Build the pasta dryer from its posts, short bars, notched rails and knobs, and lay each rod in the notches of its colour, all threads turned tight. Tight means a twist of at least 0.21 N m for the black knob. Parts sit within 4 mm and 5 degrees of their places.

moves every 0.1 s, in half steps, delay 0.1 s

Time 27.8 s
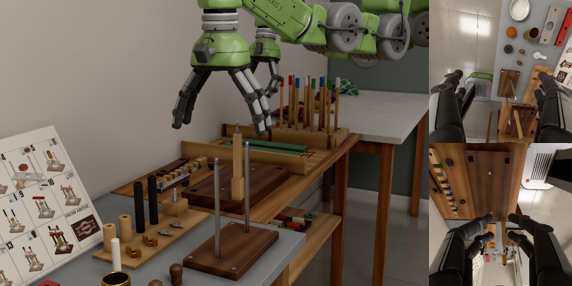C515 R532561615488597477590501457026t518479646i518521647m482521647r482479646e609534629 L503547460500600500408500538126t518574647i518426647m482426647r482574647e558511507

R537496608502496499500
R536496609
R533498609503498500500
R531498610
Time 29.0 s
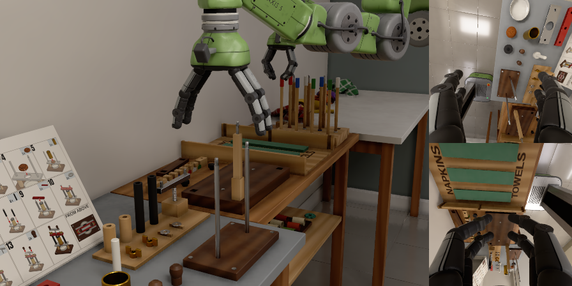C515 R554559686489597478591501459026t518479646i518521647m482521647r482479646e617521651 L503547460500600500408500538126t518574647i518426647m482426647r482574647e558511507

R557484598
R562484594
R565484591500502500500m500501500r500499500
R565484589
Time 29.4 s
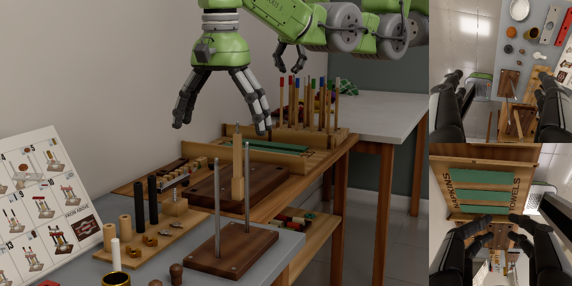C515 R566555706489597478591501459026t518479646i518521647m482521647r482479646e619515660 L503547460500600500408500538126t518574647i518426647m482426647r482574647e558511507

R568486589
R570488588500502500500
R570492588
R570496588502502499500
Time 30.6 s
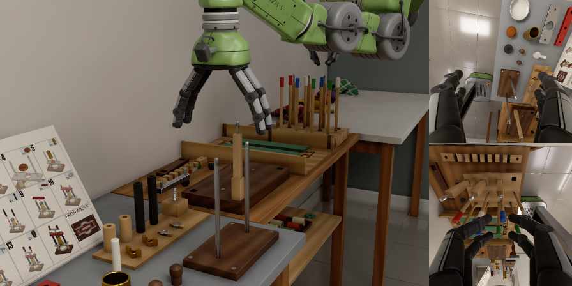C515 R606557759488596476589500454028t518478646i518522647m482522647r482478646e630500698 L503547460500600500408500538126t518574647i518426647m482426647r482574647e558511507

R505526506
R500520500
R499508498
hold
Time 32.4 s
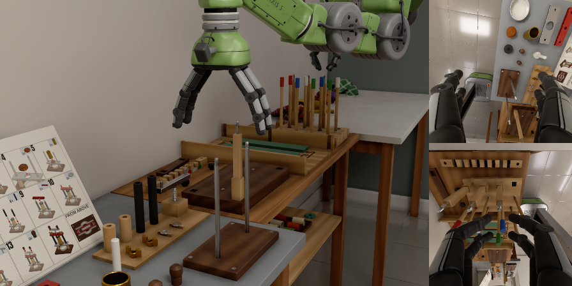C515 R607562761488596477589500454028t518478646i518522647m482522647r482478646e631502700 L503547460500600500408500538126t518574647i518426647m482426647r482574647e558511507

R500538500
R499556498502500499500
R499562498
R500558497
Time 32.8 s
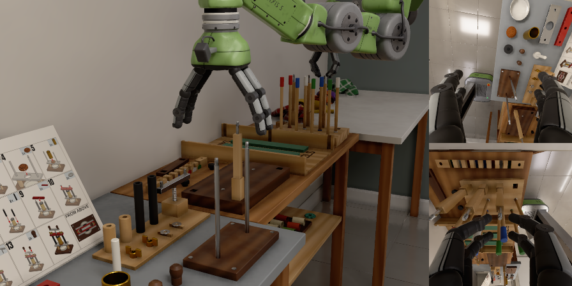C515 R607570761488597477589500454028t518478646i518522647m482522647r482478646e631506700 L503547460500600500408500538126t518574647i518426647m482426647r482574647e558511507

R502546499
R502536499
R502528499
R502514499
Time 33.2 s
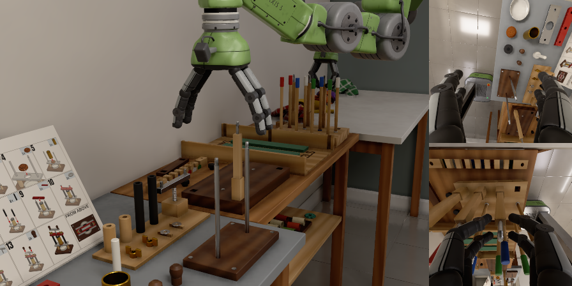C515 R607580761488597477589500454028t518478646i518522647m482522647r482478646e631511700 L503547460500600500408500538126t518574647i518426647m482426647r482574647e558511507

R502504499
hold
Rt500503500i500497500m500497500r500502500
Rt500505500i500495500m500495500r500504500
Rm500495500r500504500
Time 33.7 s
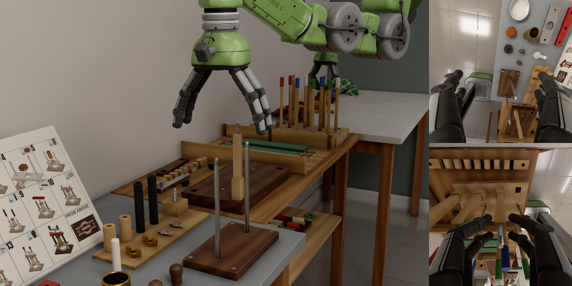C515 R607582761488597477589500454027t518479646i518522647m482521647r482479646e631512700 L503547460500600500408500538126t518574647i518426647m482426647r482574647e558511507

Rt500505500i500495500m500495500r500504500
Rt500505500i500495500m500495500r500504500
Rt500505500i500495500m500495500r500504500
Rt500499500i500500499m500495500r500504500
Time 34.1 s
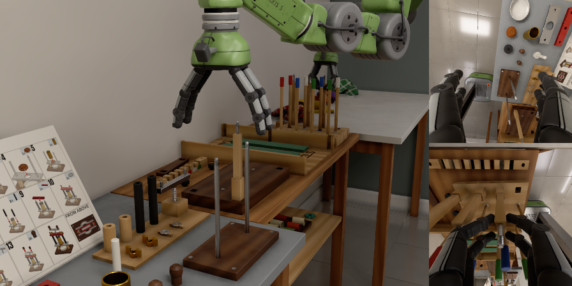C515 R607581761488597477589500454016t518485647i518516647m482515647r482483646e631512700 L503547460500600500408500538126t518574647i518426647m482426647r482574647e558511507

Ri500500499m500495500r500504500
Rm500495500r500504500
Rm500495500r500505500
Rm500495500r500505500
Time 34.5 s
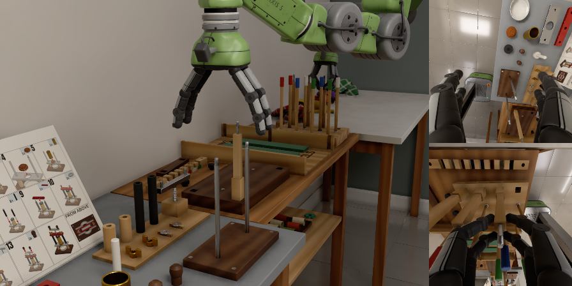C515 R607581761488597477589500454017t518483647i518517646m482509647r482488646e631512700 L503547460500600500408500538126t518574647i518426647m482426647r482574647e558511507

Rr500505500
Rr500505500
Rt500507497i500491497m500490495r500509496
Rt500519491i500474488m500474484r500524485
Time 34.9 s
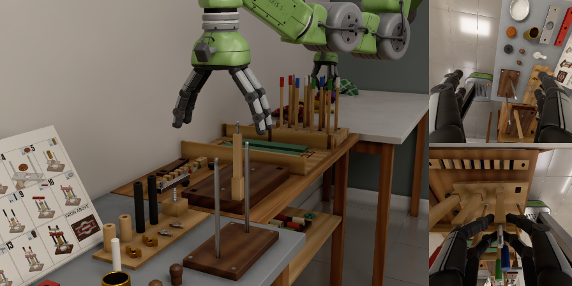C515 R607581761488597477589500454017t518484647i518516646m482506647r482493647e631512700 L503547460500600500408500538126t518574647i518426647m482426647r482574647e558511507

Rt500528485i500462477m500461471r500536473
Rt500529483i500460473m500460468r500538470
Rt500529484i500460474m500460469r500537472
Rt500528484
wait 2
R502474499
R502448499
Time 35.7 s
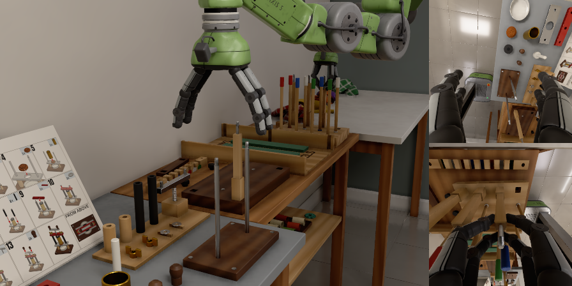C515 R607582761488597477589500454011t518487645i518514646m482504646r482495645e631512700 L503547460500600500408500538126t518574647i518426647m482426647r482574647e558511507

R502424499
R500416497
R497416505505498496500
R490426513511496494500
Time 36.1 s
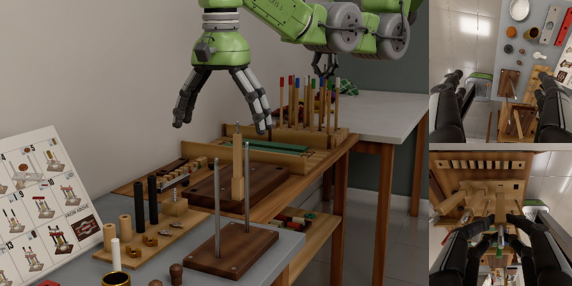C515 R607568761488597478589500454011t518487645i518514646m482504646r482495645e631507699 L503547460500600500408500538126t518574647i518426647m482426647r482574647e558511507

R476422524520494489500
R464416529527494486500
R451412526534494488500
R442412518537496491500
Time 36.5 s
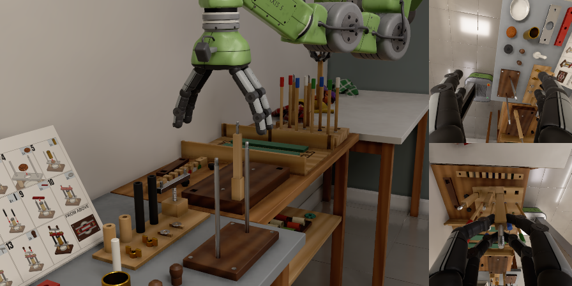C515 R602551766496599491590500457011t518487645i518514646m482504646r482495645e626499698 L503547460500600500408500538126t518574647i518426647m482426647r482574647e558511507

R430418502538500496500
R421432484537504504500
R413454462530506512500
R412474444524506517500
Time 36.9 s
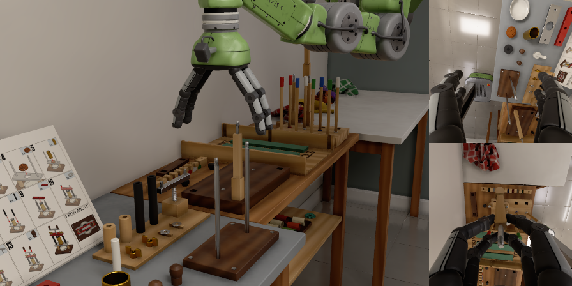C515 R587535768499598518590509458011t518487645i518514646m482504646r482495645e618500691 L503547460500600500408500538126t518574647i518426647m482426647r482574647e558511507

R417496431516506520500
R425510422510506523500
R433518415503504520500
R440522412498502520500
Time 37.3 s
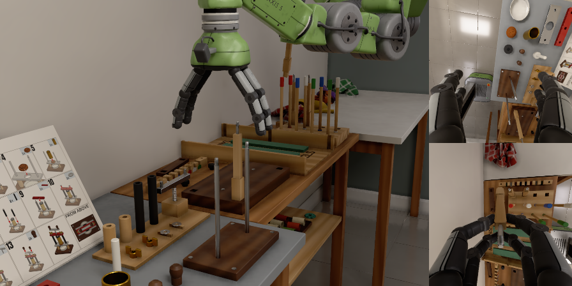C515 R569533755486594531586527456011t518487645i518514646m482504646r482495645e614512679 L503547460500600500408500538126t518574647i518426647m482426647r482574647e558511507

R448526409494502518500
R453530405492500516500
R459530403490500516500
R463530402487500513500
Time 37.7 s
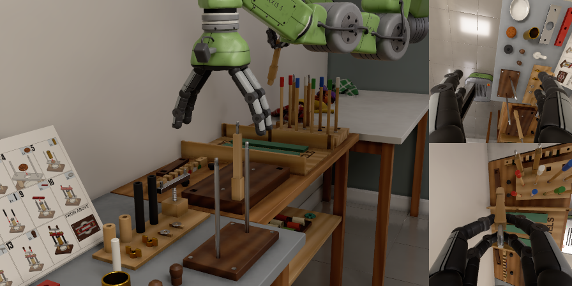C515 R556538735475592530581537454011t518487645i518514646m482504646r482495645e614522667 L503547460500600500408500538126t518574647i518426647m482426647r482574647e558511507

R466530402486498511500
R469530400485498510500
R473530399482498506500
R478530398481496505500
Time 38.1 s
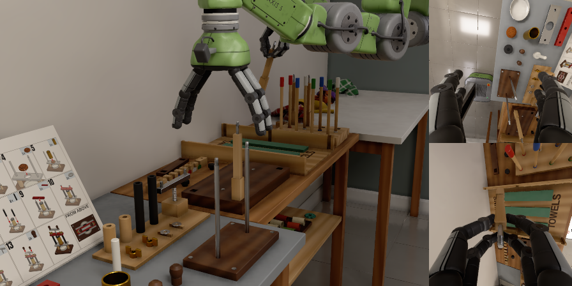C515 R549543716467592523578540452011t518487645i518514646m482504646r482495645e615530657 L503547460500600500408500538126t518574647i518426647m482426647r482574647e558511507

R482530397482496504500
R486530396483496501500
R491530395480496498500
R494528395480496498500
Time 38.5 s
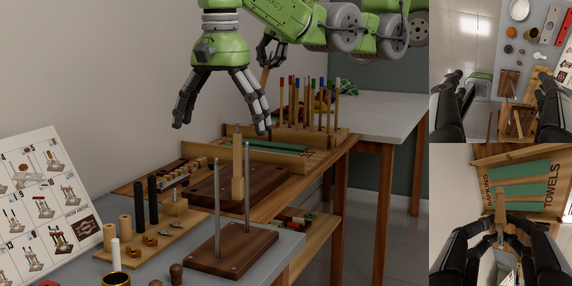C515 R543551691464593509578535448011t518487645i518514646m482504646r482495645e618535648 L503547460500600500408500538126t518574647i518426647m482426647r482574647e558511507

R496528396481494495500
R501530395481494492500
R505530397481494489500
R509528396483494488500
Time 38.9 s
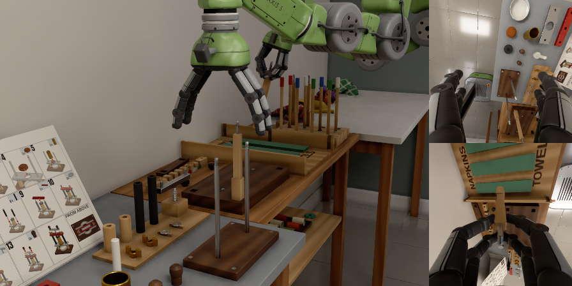C515 R542557668468595496581525447011t518487645i518514646m482504646r482495645e621538641 L503547460500600500408500538126t518574647i518426647m482426647r482574647e558511507

R512528396484494487500
R518528397483494485500
R520526403485492484500
R520524415488492484500
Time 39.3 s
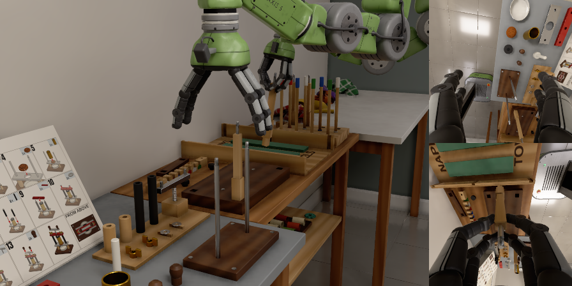C515 R544564645478596484585511448011t518487645i518514646m482504646r482495645e623540635 L503547460500600500408500538126t518574647i518426647m482426647r482574647e558511507

R517524441493496488500
R513522464497498492500
R508512484498498497500
R503504495
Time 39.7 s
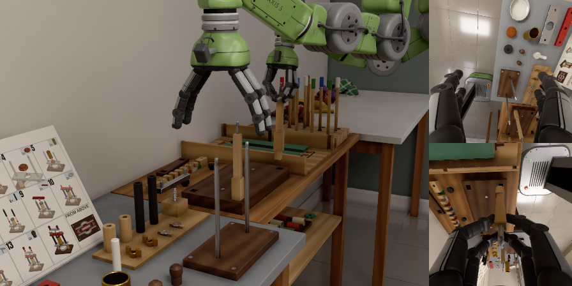C515 R547569631487597478587500451011t518487645i518514646m482504646r482495645e624541632 L503547460500600500408500538126t518574647i518426647m482426647r482574647e558511507

R503500500
hold
hold
Rt500527485i500460473
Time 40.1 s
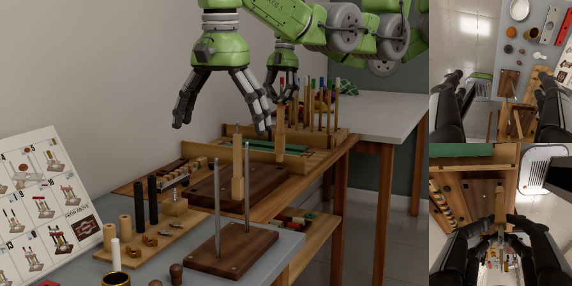C515 R547570631488597477587500451011t518487645i518514646m482504646r482495645e624541632 L503547460500600500408500538126t518574647i518426647m482426647r482574647e558511507

hold
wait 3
R505500503
Re504482499
Re503486500
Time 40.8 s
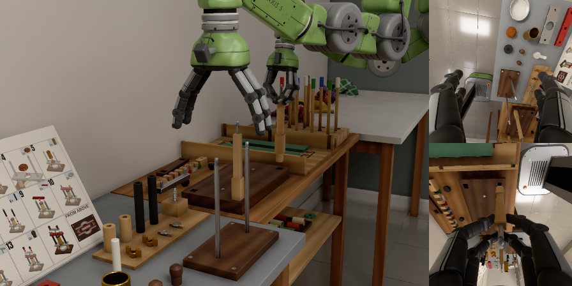C515 R548570631488597477587500451011t518487645i518514645m482504646r482495645e624541632 L503547460500600500408500538126t518574647i518426647m482426647r482574647e558511507

hold
hold
hold
hold
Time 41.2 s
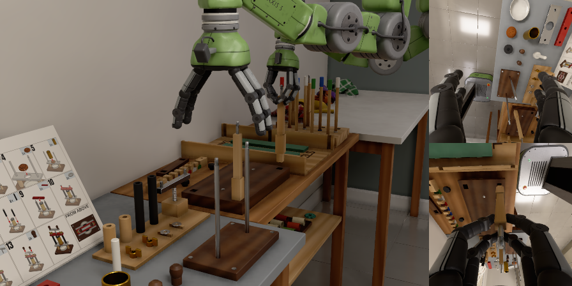C515 R548570631488597477587500451011t518487645i518514645m482504646r482495645e625540632 L503547460500600500408500538126t518574647i518426647m482426647r482574647e558511507

hold
R501506502
R501516504
R501522504
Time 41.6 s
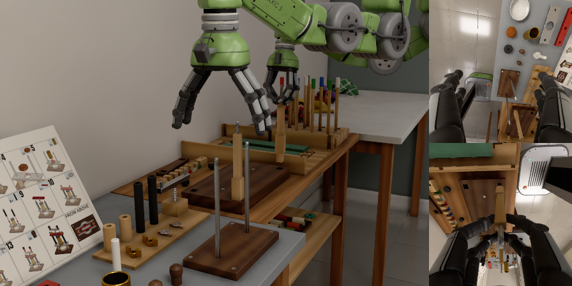C515 R548570631488597477587500451011t518487645i518514645m482504646r482495645e625540632 L503547460500600500408500538126t518574647i518426647m482426647r482574647e558511507

R501520504
R502514503
R504508502
R503504500
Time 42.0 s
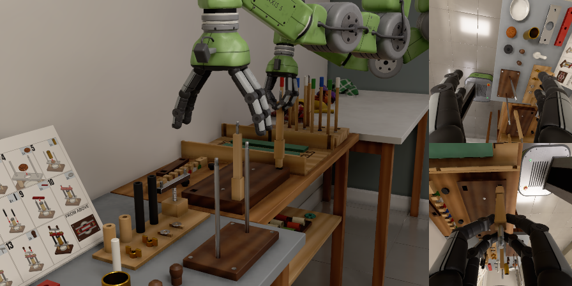C515 R547575632488597477587500451011t518487645i518514645m482504646r482495645e626542632 L503547460500600500408500538126t518574647i518426647m482426647r482574647e558511507

R503506500
R503514500
R503526500
R501532502
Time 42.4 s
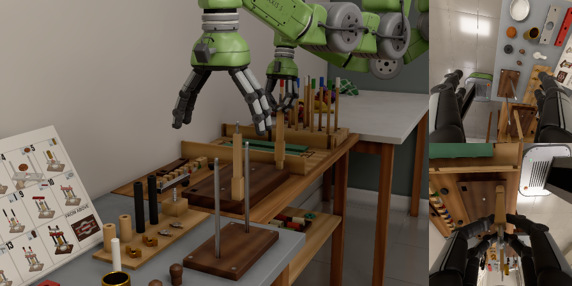C515 R547577632488597477587500451011t518487645i518514645m482504646r482495645e626543632 L503547460500600500408500538126t518574647i518426647m482426647r482574647e558511507

R503532500
R503520500
hold
hold
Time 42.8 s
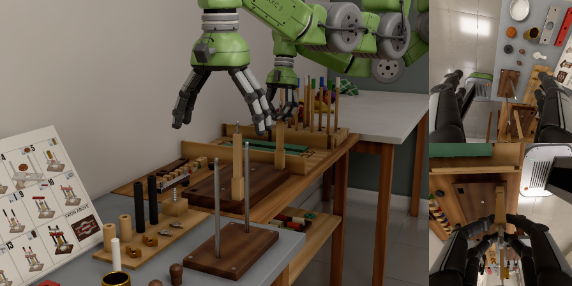C515 R547583632488597477587499451011t518487645i518514645m482504646r482495645e627546632 L503547460500600500408500538126t518574647i518426647m482426647r482574647e558511507

hold
R504500502t500514494i500477489m500478487r500521488
Rt500499500i500499500m500499500r500501500
Ri500501500m500501500r500499500
Rt500499500i500501500m500501500r500499500
Rt500499499i500501499m500501499r500499499
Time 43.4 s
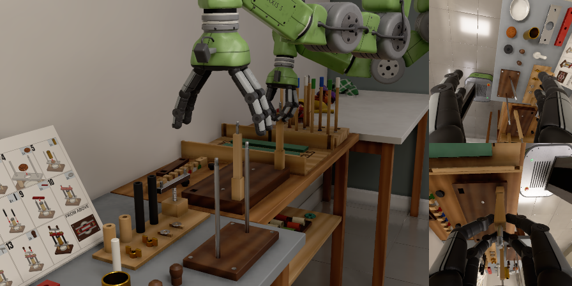C515 R547583632488597477587500451015t518484646i518515646m482506647r482493646e627546632 L503547460500600500408500538126t518574647i518426647m482426647r482574647e558511507

Rt500498499i500502499m500502499r500498499
Rt500493500i500507500m500510500r500490500
Rm500513500r500489501
R503498500t500497501i500504501m500511501
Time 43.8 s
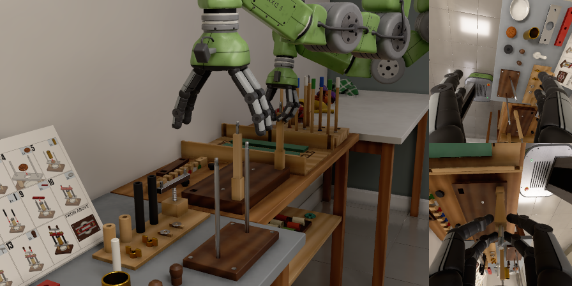C515 R547583632488597477587500451024t518480645i518520646m482512646r482487646e627546632 L503547460500600500408500538126t518574647i518426647m482426647r482574647e558511507

Rt500501501i500499501r500495501
hold
hold
Rm500501500
hold
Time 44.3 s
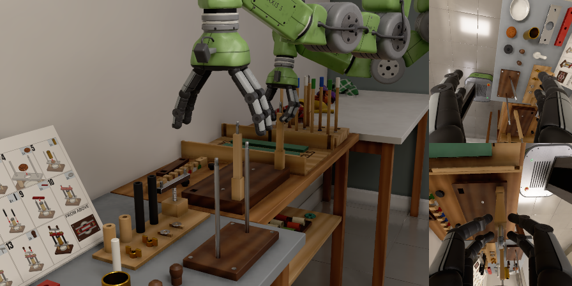C515 R547583632488597477587500451026t518479646i518521647m482520647r482480647e627546632 L503547460500600500408500538126t518574647i518426647m482426647r482574647e558511507

hold
R503474500
R503450500
R503432500
R502430503
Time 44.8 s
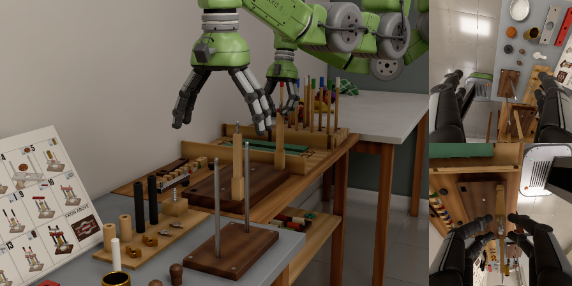C515 R547577632487597477587500451025t518479647i518520647m482520647r482480647e626544632 L503547460500600500408500538126t518574647i518426647m482426647r482574647e558511507

R500440516500506500500
R500456533500516500500
R499468554502526499500
R496472569502532499500
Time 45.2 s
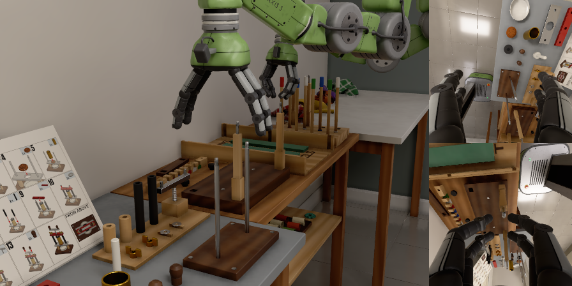C515 R547565636486597479583500445025t518479647i518520647m482520647r482480647e624538633 L503547460500600500408500538126t518574647i518426647m482426647r482574647e558511507

R495474578501536502500
R497478579504538502500
R497478577504538502500
R497478574503538500500r500499500
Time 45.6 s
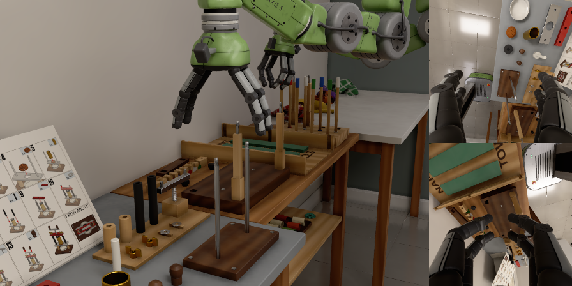C515 R545560653480597485566501425025t518479647i518520647m482520647r482480647e622536637 L503547460500600500408500538126t518574647i518426647m482426647r482574647e558511507

R496478572504538502500
R496480572504540502500
R497482571504540502500
R496482569504538502500
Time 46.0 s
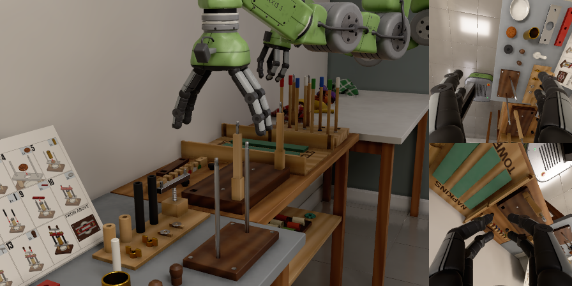C515 R544556668476597493542503409025t518479647i518520647m482520647r482479647e618535642 L503547460500600500408500538126t518574647i518426647m482426647r482574647e558511507

R497482567504538502500
R498482565505538503500
R498482565505538503500
R498482565504538502500
